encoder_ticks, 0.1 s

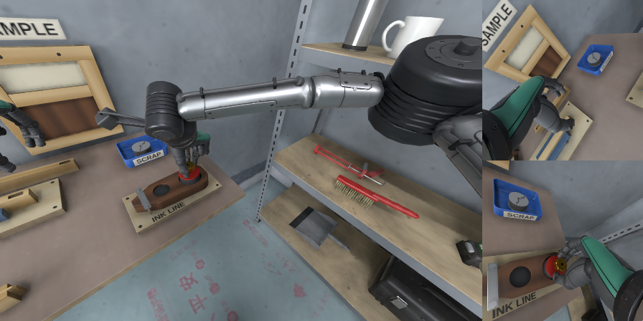R joints 125 19 -106 99 69 -82 97, 570 2 79, -2 -1 -100, 97 -25 -1, 32, tips 16 23 124, 24 71 125, 5 70 125, -10 43 56, -22 42 51. L joints 99 72 -65 111 72 -78 37, 573 301 157, 0 0 -100, -100 1 0, 60, tips 15 -9 124, 23 -84 126, 6 -84 125, -10 -40 66, -21 -39 59. Torso joints 130. Base. Camera 214 -23 392, 73 -23 -64, -24 -97 7
3466,2268,846,3180,2834,1121,3154,32,16,23,124,24,71,125,5,70,125,-10,43,56,-22,42,51,3176,2866,1307,3308,2865,1163,2471,60,15,-9,124,23,-84,126,6,-84,125,-10,-40,66,-21,-39,59,130,0,0,2048

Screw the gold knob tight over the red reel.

3442,2384,856,3235,2832,1341,2808,40,15,19,124,24,75,125,6,74,125,-10,42,61,-21,40,55,3171,2867,1304,3308,2862,1168,2472,60,15,-9,124,23,-84,126,6,-84,125,-10,-40,65,-21,-39,59,133,0,0,2048
